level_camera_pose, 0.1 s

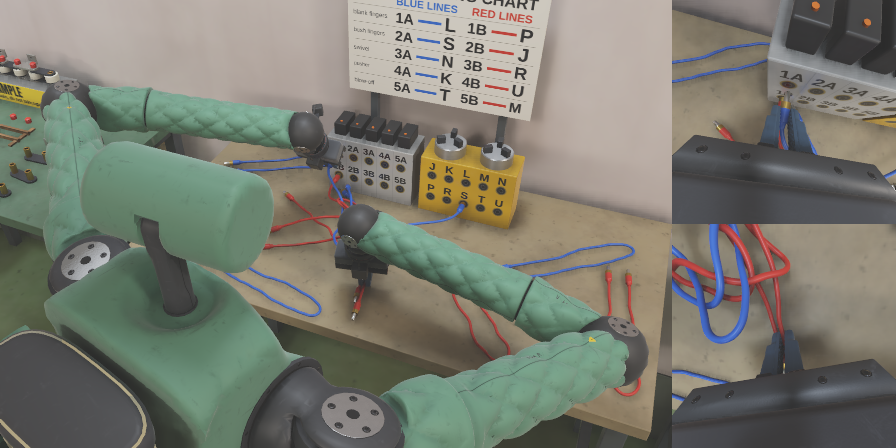R 29 1054 1052, 5 97 25, 98 0 -21, 5. L -45 956 1369, 25 79 57, 92 0 -40, 12. Base. Camera 1076, -2 65 76, 100 3 0
R507763513505597525598500479005 L489739592525579557592500460012 B500500500

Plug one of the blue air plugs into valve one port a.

R507763513505597525598500479000 L489739593525579557592500460000
